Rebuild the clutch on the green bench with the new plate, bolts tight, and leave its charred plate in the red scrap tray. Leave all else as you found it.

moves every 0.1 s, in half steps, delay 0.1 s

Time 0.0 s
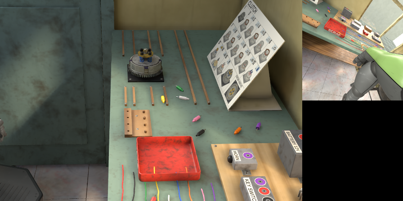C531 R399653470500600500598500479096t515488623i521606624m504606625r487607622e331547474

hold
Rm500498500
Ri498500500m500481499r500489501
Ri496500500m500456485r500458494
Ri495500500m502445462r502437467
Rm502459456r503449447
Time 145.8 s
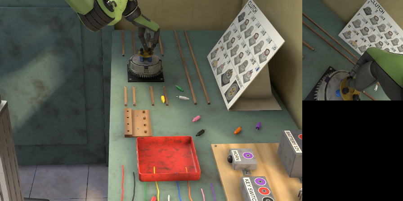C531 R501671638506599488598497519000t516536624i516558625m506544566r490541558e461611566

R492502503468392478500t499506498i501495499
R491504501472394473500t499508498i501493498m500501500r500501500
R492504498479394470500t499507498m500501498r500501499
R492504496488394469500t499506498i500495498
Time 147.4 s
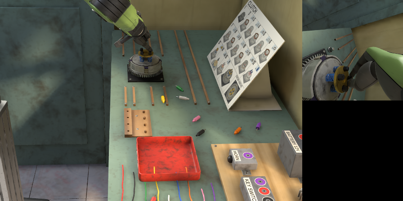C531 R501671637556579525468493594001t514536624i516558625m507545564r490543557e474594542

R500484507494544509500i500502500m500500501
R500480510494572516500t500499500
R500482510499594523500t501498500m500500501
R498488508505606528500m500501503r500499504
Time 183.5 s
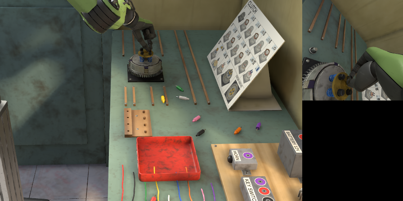C531 R501671638542589484541498591000t516537624i516557624m506545562r490543555e466606553

Rt500504499i500497499
Rt500499500i500501500
Rt500498500i499502500
Rt501498500i500503500
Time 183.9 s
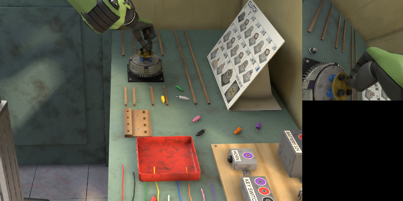C531 R501671638542589484541497591002t516534624i516559625m506545562r490543555e466606553

Ri500502500
Ri500501500
hold
Ri500499500
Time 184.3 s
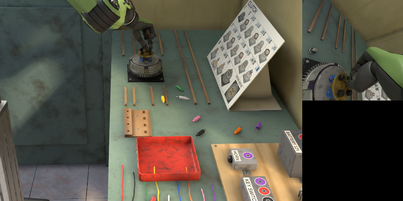C531 R501671638542589484541497591004t517533624i516560625m506545562r490543555e466606553

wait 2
R498496501
R498490501502500499500
R500486500t499498500i499501500m500500502r500499503
R499486498502506499500
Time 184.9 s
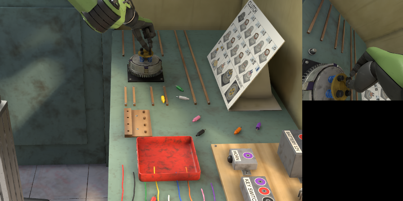C531 R501669638542589484541497591004t517533624i516560625m506545563r490543556e466606553

R500486500503524505500i500502500r500498504
R504488502510544510500t499499500m500497505r500499505
R507494500518574519500t499499500i500502500m500499507r500499505
R508498494528598522500m500501505r500499505
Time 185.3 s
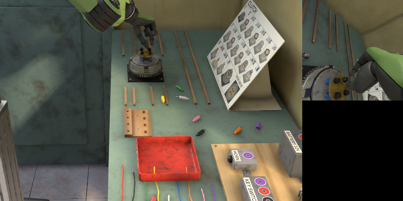C531 R501668638530593479567495574006t516531624i516562625m506543568r490541562e465607557

R508496487530608518500m500500503
R508496480528610512500t500499500m500500502r500500502
R507496475526612506500m500500502
R503498473524612500500m500500502r500500501
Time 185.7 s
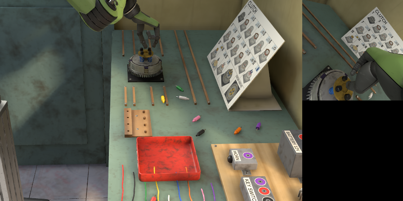C531 R502668635507599485599495513008t515531624i516564625m507543571r490540565e463610564

R503498473526612492500m500500502
R500500476527612486500m500500502
R498504480528612478500
R494512485529606472500
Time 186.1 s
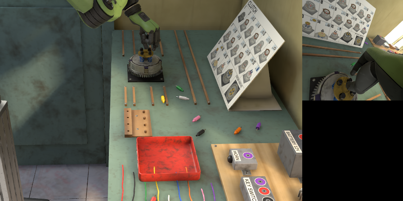C531 R502668631507600500578495437008t515530624i516564625m507543573r490540566e459612575

R496516491523588474500
R495518496517566479500
R497510499509536489500
R499504498
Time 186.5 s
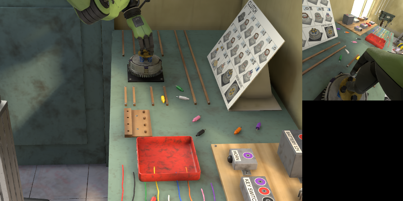C531 R501671630525596507530499405008t515530624i516564625m507543574r490540566e456613584

hold
R502498499500500500500
Rt500503500i500498500
Rt500504500
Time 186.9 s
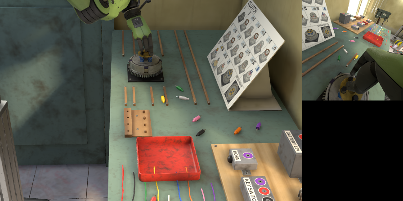C531 R502671630526596506528499404007t515531624i516563625m507543574r490540566e455613585

Ri500498500
R499500498500498500500t500503500i500497500
R499500498500496500500
R500500500498488504500t500499500i500499500
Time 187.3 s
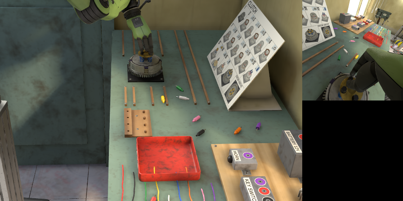C531 R501671630526596507529499404003t515534624i516561625m507543574r490540566e455613585

R502500499494478509500t500506498i500496498m500500499r500500499
R504498499489456515500t501514495i502488496m500500497r500500497
R504498499483434521500t502521492i503482493
R506498501477412523500t503524490i504479491m500500497r500500497
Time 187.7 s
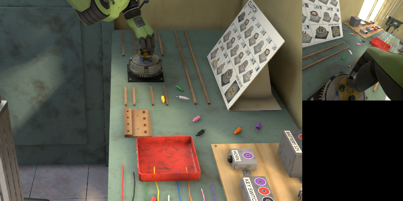C531 R502671630517598506550496414000t515536623i516558624m507544572r490540564e456613582

R507498503473398524500m500500497r500500497
R505498504468390520500t503525490i504480491m500500497
R502498506466388514500t503523490i503481491m500500497r500500497
R499500506469390507500t503522491i503483493m500500497r500501497
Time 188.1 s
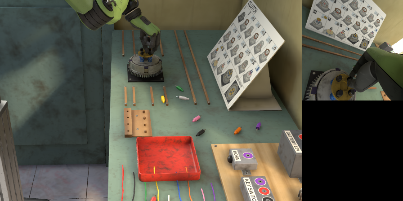C531 R502671630502600491595495470000t515536624i516556624m507544568r490540561e460612571

R497500507471390501500t504519493i500486494m500500497
R495500506472388495500t508516494i494490495m500500497r500501498
R494502502475390488500t510514495i498491496m500500497r500501498
R493502500483398485500t509513496i499493497m500501498
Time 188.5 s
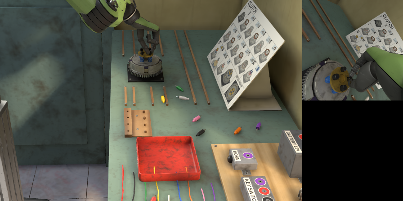C531 R502671630517596476588496548000t512537623i517556624m507544565r490541558e464609559

R493502497487410485500t507512496i501494498r500501499
R494502499491430487500t504512496m500501499r500501499
R496504501494452492500t502512496i502490497
R497502502498474497500t501514495i502487495
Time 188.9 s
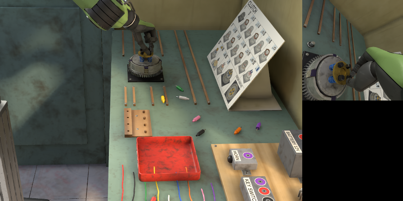C531 R502671630539591484547496588000t518537623i516558625m507545563r490543556e469602548

Ri502486495
Rt501515495
Rt502515495
Rt502511496i502490496
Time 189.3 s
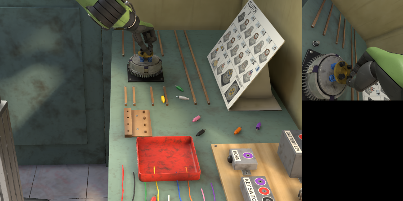C531 R502671630541590486539496592000t517537624i516558625m507545563r490543556e470600546

Rt501504499i501497499
Rt501499500i500501500
Rt501498500i500502500
Rt500498500i499502500
hold
R500500500500500500500
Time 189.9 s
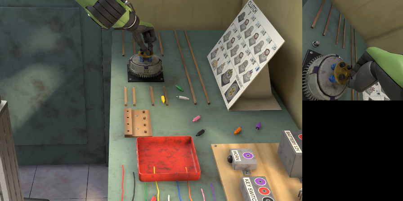C531 R501671631541590486540496592004t517534624i516560625m507545563r490543556e470600546

hold
Rt501500499
R500496500
R500490500
R500486500502502499500
R500484500502506499500t499499501m500500501r500500501
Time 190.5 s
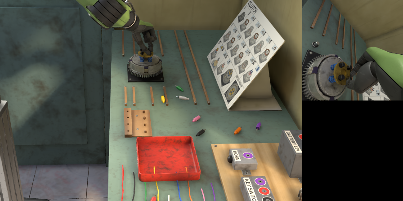C531 R502670631541590487540495592004t517534623i516561625m507545563r490543556e471598546

R501486502502522503500t499498501i500501500m500499505r500499505
R502490503505544507500t499497501i500502500m500499504r500497506
R502494506512574514500t499498501i500502501m499499507r500497507
R500496507518598519500r500499505
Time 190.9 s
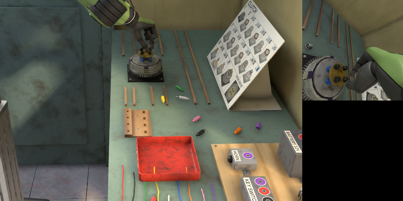C531 R502668630535592481559494580006t516532624i516562625m507544567r490541561e469603550

R495498511526610521500t499499500m500501504r500500504
R489498512533612516500m500500502
R486496512537610511500m500500502
R482496510535610505500m500500502
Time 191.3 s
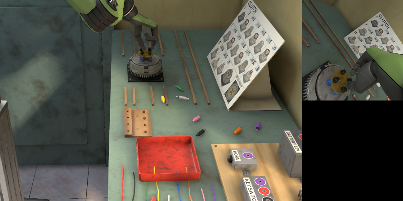C531 R499668633509598482597495524008t516530624i516563626m506544571r490540565e463610561

R482498510528612502500m500500502
R482500513519612499500m500500502
R484504511513612494500
R486510507509610489500
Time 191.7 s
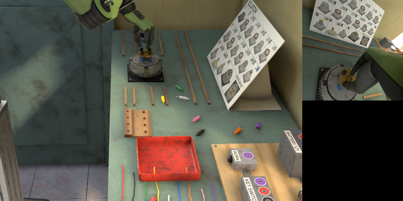C531 R495668636500600500585500447008t515530624i516563626m506543574r490540566e457614577

R491516501509590482500
R493516497514566478500
R497512495510536483500
hold
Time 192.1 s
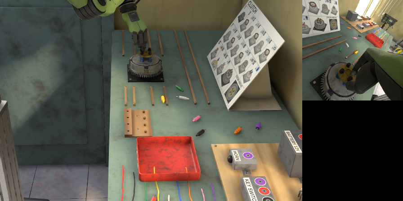C531 R494671637513599505535500407008t515530624i516563626m506543574r490540566e452613591

hold
R501500502500500500500
hold
hold
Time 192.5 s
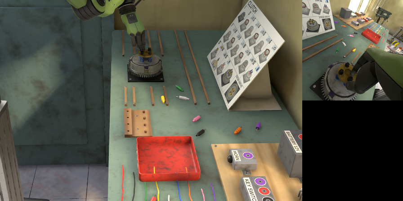C531 R493671637516598506530501405008t515530624i516563626m506544574r490540566e451613591

R499498498t499504500i500496500
R499498498500498500500
Rt500504500
R500500500498496501500t501506499i501492498m500500499
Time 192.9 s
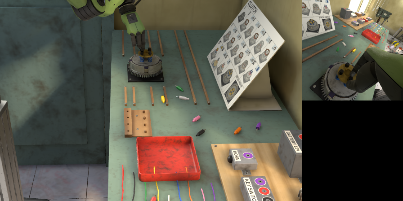C531 R493671637516598506531501405003t515534624i516559626m506544574r490540566e452613591

R500500500496490505500t501512496i502486495m500500497r500500497
R503498501495478511500t500501500i500501500m499500500r500500501
R503498501493456517500i500502500m500500501r500500501
R504498499490432521500
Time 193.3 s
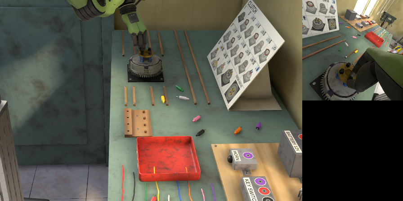C531 R494671637511599505541500409001t515535624i516558625m506544573r490540565e452613591

R506500498493412517500
R504500499497398509500
R500500500497390502500t500502500
R500498500493388497500t500503500
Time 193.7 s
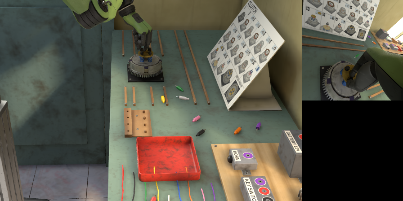C531 R494671637499600502588502452003t515534625i516559625m506544574r490540566e455614578

R499500503487390495500
R496502505479390490500
R495502506474390487500t499503499
R493502505470392482500t499503499
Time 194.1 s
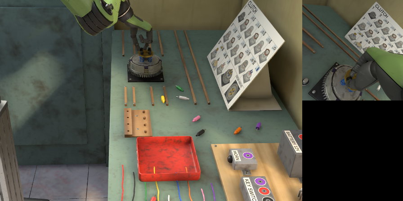C531 R494671637506599491596497529002t516534625i516559625m506544574r490540566e460612562

R493502505471400479500i500499500
R494502502474412477500
R494504502482432481500t499503499
R496504501490452485500
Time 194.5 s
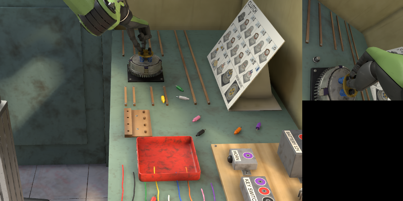C531 R494671637533593484551497586001t515535625i516559625m506544574r490540566e464608552

R497502499495476493500
R500500500499492498500t499503499
hold
hold
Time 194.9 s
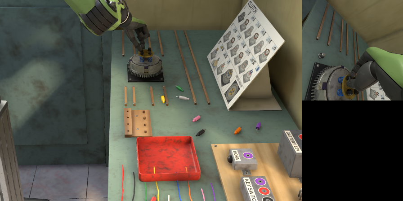C531 R494671637538592486541497591001t515535625i516559625m506544574r490540566e465607550

hold
Rt499499499i499504500
Rt499497499i499505500
R498500501t499496499
Rt500496499
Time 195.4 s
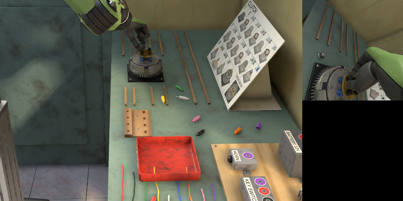C531 R494671637538592486542497591005t514533624i515562625m506544574r490540566e465607550

Rt501498500
Rt501499501
hold
R500496500
R500490500500500500500
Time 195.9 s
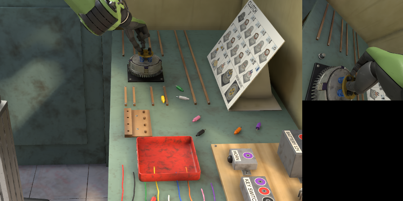C531 R493671637537592486542497591008t515530624i515563625m506544574r490540566e464607550

R500486500501500497500
R500484500502504499500
R502486499506522505500
R503490501511544512500
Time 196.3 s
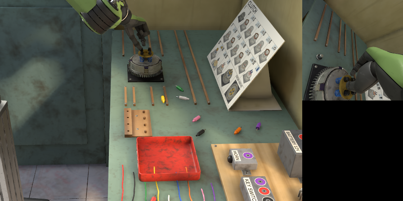C531 R494668637536592486547495588008t515530624i515563625m506544574r490540566e466606550

R506494501519572521500
R507496500527594525500
R508498497533606523500
R507498495533610519500
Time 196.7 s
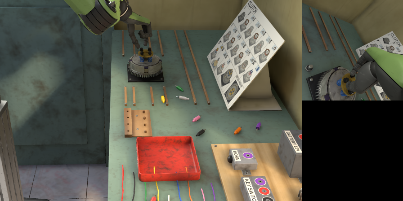C531 R494668637515598487585494552008t515530624i515563625m506544574r490540566e464609556

R505498494526610513500
R503498498521610510500
R503498498513610505500
R501498497508610502500
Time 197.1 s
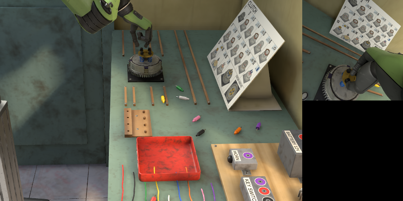C531 R494668637500600500597500476008t515530624i515563625m506544574r490540566e459613568

R501504497505610497500
R498510497505606489500
R495516496507588483500
R495516496512566479500
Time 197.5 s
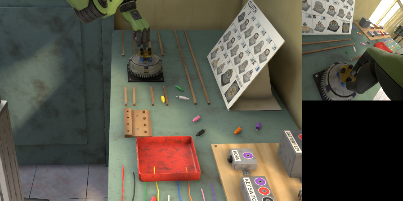C531 R494669637506600503553500415008t515530624i515563625m506544574r490540566e454613586

R498510497509536484500
hold
hold
hold
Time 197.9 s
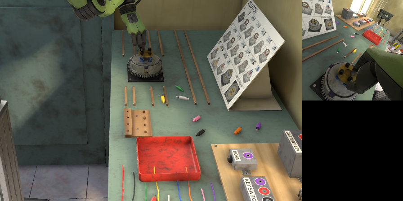C531 R494671637515599505533500405008t515530624i515563625m506544574r490540566e452613591

Rt500504500i500496500
R500502500t501505499i501495499
Rt502517494i503483494m500500498r500500498
R499500498498496501500t500503499i500496499m499500500r500501500
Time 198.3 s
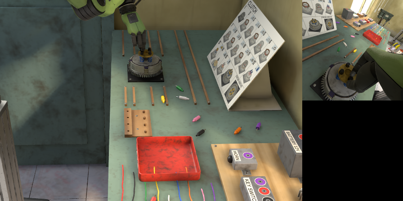C531 R494671637515599505533500406002t515534624i516559625m506544574r490540566e452613591

R500498500496490505500t501513496i502488496m500500498r500500498
R503498501494480509500t502523491i504478490m500500497r500500497
R503500501493460515500t503528488i505474487r500500497
R503500501493440517500t503525489i504476489m500500497r500500497
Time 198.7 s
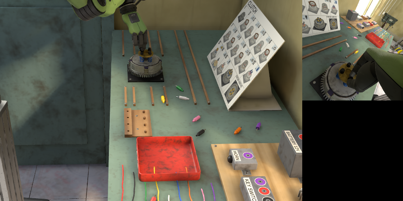C531 R494671637510599504543500410000t515537623i517556624m506544571r490540563e452613591

R504500499493420515500t503522491i504479490m500500497r500500497
R504500499497408509500t503519492i503482492m500500497
R502500499498402504500t502516494i503485494m500500497r500501497
R500500500496400498500t501513496i502489496m500500497r500501497
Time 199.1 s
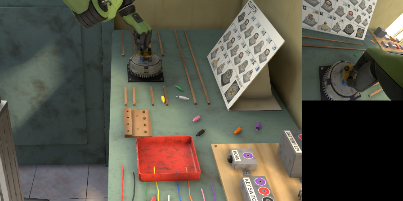C531 R494671637499600501590502456000t516536624i519556624m506544567r490541559e456615575

R499500503491400497500t501511496i499491496m500500497
R499500506485402493500t501510497i500492497m500500497r500501498
R498500504482408491500t500509497i500493497m500501498
R495500503480418489500t500510497i500492498m500501498r500501499
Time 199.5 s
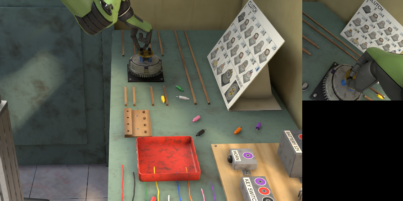C531 R494671637503600494599498516000t516535624i517556624m506544564r490542557e459613564

R497500502483438490500t500511497i501491497r500501499
R497502502487458492500t500512496i502489496
R498502501494478495500t500510497
R500502500499492498500t499508497i501491497
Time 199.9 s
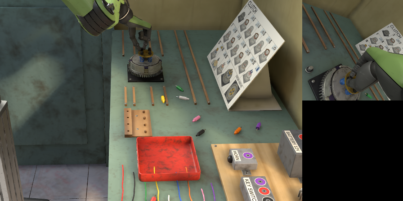C531 R494671637514598486584496554000t517536624i516557625m506545563r490543556e462611557

R500500500i501492497
Rt499507498i501493498
Rt499505498i501495498
Rt500502499i500498499
Rt500499500i500501500
Rt500498500i500502500
Rt500497500i500503500
hold
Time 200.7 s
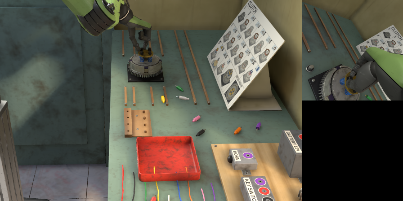C531 R494671637514598486584496555003t517534624i516559625m506545562r490543555e462610557

Rm500500502r500499502
Rt499498500i499502500r500499505
Rt499498501m500499507r500497506
R500496500i500502501m500499504r500498506
